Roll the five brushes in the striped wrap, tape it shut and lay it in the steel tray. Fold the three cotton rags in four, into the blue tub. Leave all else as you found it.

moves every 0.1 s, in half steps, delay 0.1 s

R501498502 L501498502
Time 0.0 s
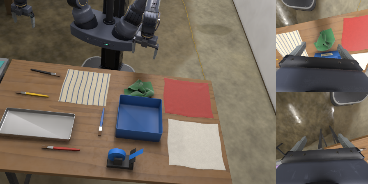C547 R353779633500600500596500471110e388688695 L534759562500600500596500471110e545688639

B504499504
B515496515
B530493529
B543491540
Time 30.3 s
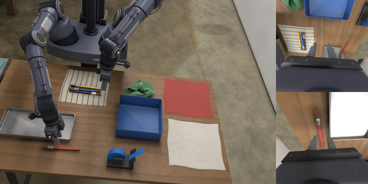C547 R438803440517598492504508600033e404721517 L485756494493600501495500400036e531663551

R502516490
R502504499499500498500
hold
hold
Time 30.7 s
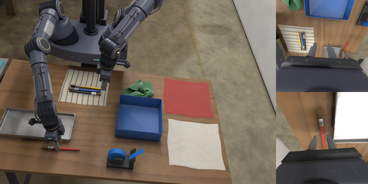C547 R438804439517598491504508600033e406725516 L485756494493600501495500400036e531663551

hold
hold
R498498504
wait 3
R500504503500500500497
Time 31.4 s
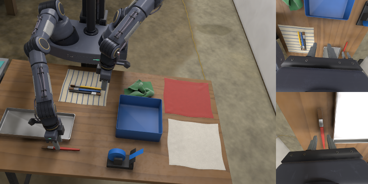C547 R438804439517598491504508600033e405725516 L485756494493600501495500400036e531663551

R500514503500498500500
R500524503
R500528503498498501497
R498524501
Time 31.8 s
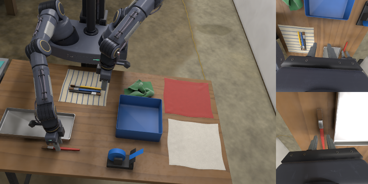C547 R438809439517598491503508600027e407729516 L485756494493600501495500400036e531663551

R498518501
R498508501
hold
hold
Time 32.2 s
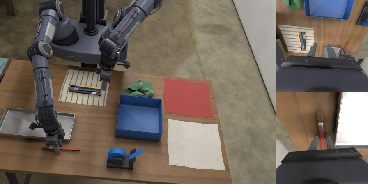C547 R438812439517598491502509600027e407732516 L485756494493600501495500400036e531663551

R500498503500500500495
hold
R500498506500500500495
hold
R498498504500500500495
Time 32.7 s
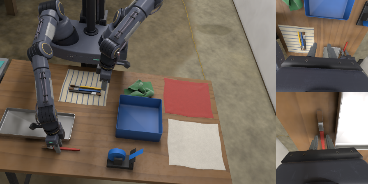C547 R438812439517598491502509600022e407731516 L485756494493600501495500400036e531663551

hold
hold
R500498503
hold
